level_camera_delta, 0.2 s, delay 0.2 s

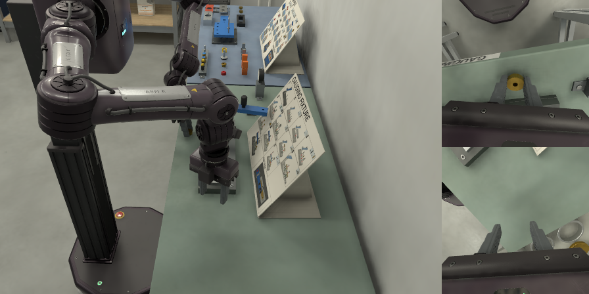R -1 708 665, 0 100 0, 86 0 -51, 50. L -102 877 1148, 20 98 -6, 28 0 96, 27. Base. Camera 1754, 2 64 77, 100 -3 0

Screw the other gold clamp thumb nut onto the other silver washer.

R500500500 L504429502500501500473 B500500500
